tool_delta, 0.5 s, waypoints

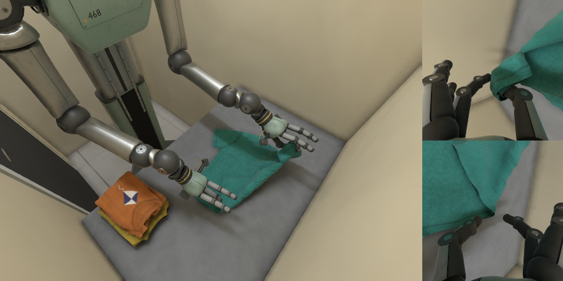R -5 719 239, 60 76 -25, 65 -64 -40, 38, tips 0 -29 145, 23 102 129, 0 27 146, -23 102 129. L 291 624 394, 71 52 -48, -43 85 29, 0, tips 0 8 146, 23 -78 145, 0 -9 149, -23 -78 145. Base. Camera 785, -1 82 57, 100 2 0

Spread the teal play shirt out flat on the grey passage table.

R500501484502499505501t500500500i500500500m500500500r500500500 L500500500t500482491i500500500m500529484r500500500 B500500500
